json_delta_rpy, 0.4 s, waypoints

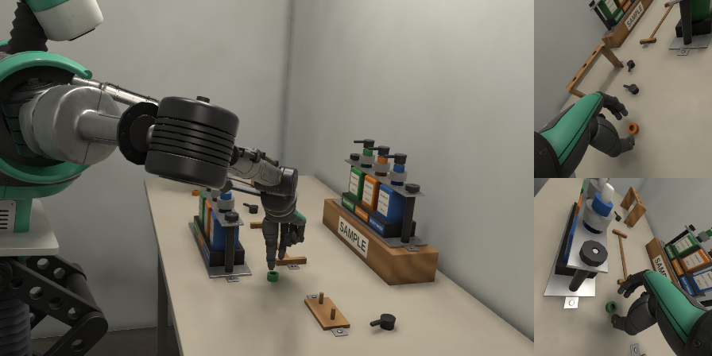R 473 -202 850, 0 -1 -100, 68 73 0, 40, tips 15 19 124, 24 74 125, 7 75 126, -10 40 66, -21 39 59. L 533 382 848, 0 0 -100, -74 67 0, 40, tips 15 -19 124, 23 -75 126, 6 -74 125, -10 -40 66, -21 -39 59. Base. Camera -45 -1045 1293, 48 83 -27, 87 -49 6

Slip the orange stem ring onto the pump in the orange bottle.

{"right": {"position": {"x": -0.2, "y": 0.3, "z": 0.7}, "rotation": {"roll": 0.0, "pitch": -0.1, "yaw": -0.1}, "thumb": {"thumb_x": 0.2, "thumb_y": -0.4, "thumb_z": 0.0}, "index": {"index_x": 0.0, "index_y": 0.1, "index_z": 0.0}, "middle": {"middle_x": 0.0, "middle_y": 0.1, "middle_z": 0.0}, "ring": {"ring_x": -0.1, "ring_y": 0.9, "ring_z": -0.8}, "little": {"little_x": -0.6, "little_y": 0.5, "little_z": -0.5}}, "left": {"position": {"x": 1.4, "y": -0.8, "z": -11.3}, "rotation": {"roll": 0.0, "pitch": 0.4, "yaw": 0.2}, "grip": 0.41, "thumb": {"thumb_x": 0.3, "thumb_y": -0.7, "thumb_z": -0.1}, "index": {"index_x": 0.0, "index_y": 2.0, "index_z": 0.0}, "middle": {"middle_x": 0.0, "middle_y": 1.5, "middle_z": 0.0}, "ring": {"ring_x": 0.0, "ring_y": -0.3, "ring_z": -0.9}, "little": {"little_x": -0.1, "little_y": 0.4, "little_z": -0.1}}, "base": {"forward": -0.1, "left": 0.4, "turn_left": 0.0}}
